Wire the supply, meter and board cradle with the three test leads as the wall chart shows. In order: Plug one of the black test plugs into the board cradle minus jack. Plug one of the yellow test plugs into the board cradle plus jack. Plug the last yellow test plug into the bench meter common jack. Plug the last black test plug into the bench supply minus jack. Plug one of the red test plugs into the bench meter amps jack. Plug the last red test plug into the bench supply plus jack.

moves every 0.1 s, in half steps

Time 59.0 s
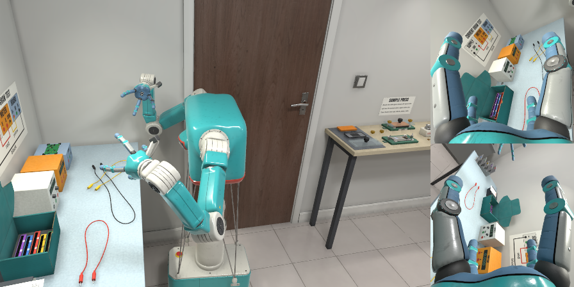C527 R421632606497515401406465498126t500427623i572500623m500572623r428500623e425692675 L437627474433515573571486569126t500573623i573500623m500427623r427500623e504681457

R502498501t500501500i499500500m500499500r501500500 L502498501
Rt500508501i493500501m500493501r507500501
Rt500525505i475500505m500475505r525500505
Rt500525504i475500505m500475505r528500505
Rt500523502i477500503m500477503r527500503
Rt500515499i484500500m500484500r527500499
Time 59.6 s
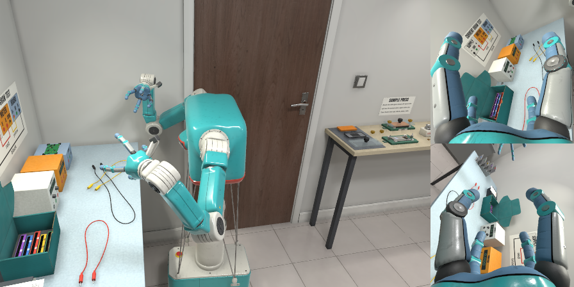C527 R421632606497516401406465498082t500453628i549500628m500549628r453500628e425692675 L437627474433515573571486569126t500573623i573500623m500427623r427500623e504681457

Rt500512497i489500498m500489498r527500496
Rt500511496i491500497m500491497r526500494
Ri492500497m500492497r525500492
Ri493500497m500493497r524500489
Rr522500487
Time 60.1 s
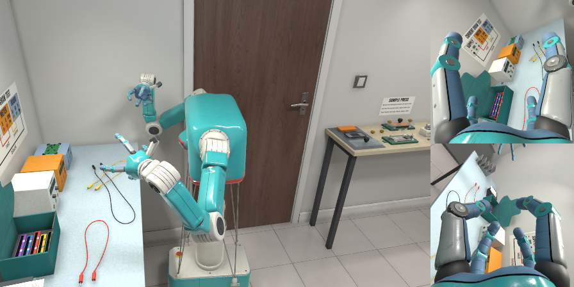C527 R421632606497516401406465498052t500468623i534500625m500534625r490500620e425692675 L437627474433515573571486569126t500573623i573500623m500427623r427500623e504681457

Rr520500485
Rr518500483
Rr516500482
Rr511500484
Rr506500487
